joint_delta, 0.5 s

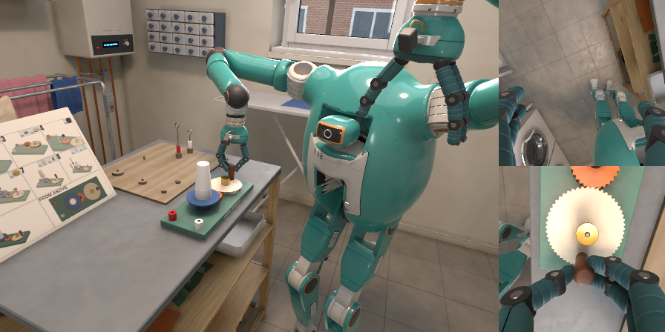R joints 73 87 -70 140 85 -80 126, 298 -269 85, 2 -3 -100, 58 -82 4, 12, tips 0 -15 144, 12 14 146, -12 14 146. L joints 116 79 -66 96 118 -115 141, 394 279 405, 0 0 -100, 0 -100 0, 126, tips 0 75 145, 12 -74 147, -12 -74 147. Torso joints 481. Base. Camera 899 482 540, -61 -67 -42, -76 65 5

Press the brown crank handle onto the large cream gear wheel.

R498499500498497501499488t500529484i500475488m500475487 L502499500498500499500500 B500500500
